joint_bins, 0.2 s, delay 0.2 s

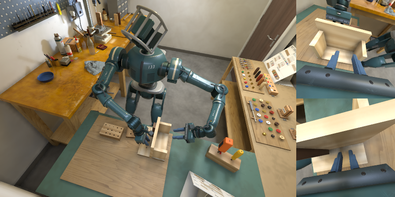R joints 82 -1 -97 67 -83 58 -28, 481 152 82, -1 43 -90, 100 4 1, 20. L joints 52 79 -62 93 -41 73 -88, 415 310 160, 3 -82 -57, -100 -3 0, 40. Torso joints 388. Base. Camera 905 227 978, -66 -14 -74, -27 96 5

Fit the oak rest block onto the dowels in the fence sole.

132 142 127 151 126 128 134 139 128 128 128 128 128 128 128 93 128 128 128 128
